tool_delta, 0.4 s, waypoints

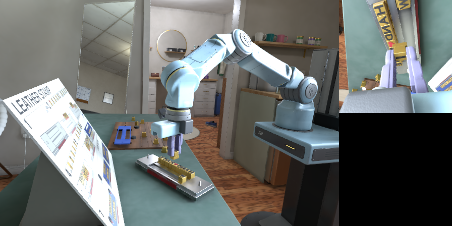R 29 226 561, 0 100 1, -75 1 -67, 15. Base. Camera 312, 1 21 98, 100 -4 0

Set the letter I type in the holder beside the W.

R522516532499500496485 B500499500
